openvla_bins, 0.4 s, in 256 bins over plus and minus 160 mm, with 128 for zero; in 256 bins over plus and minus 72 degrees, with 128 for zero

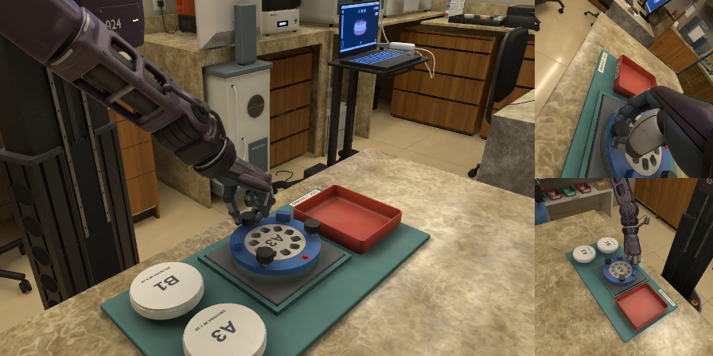R -32 61 683, -1 89 45, 91 -17 37, 17, tips 10 24 104, 21 52 105, 6 55 106, -8 36 47, -18 35 43. Base. Camera 427, 0 -89 -45

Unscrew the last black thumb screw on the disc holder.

128 128 128 128 128 128 104 128 114 131 129 139 130 128 139 130 128 128 130 128 129 129 128 128 128
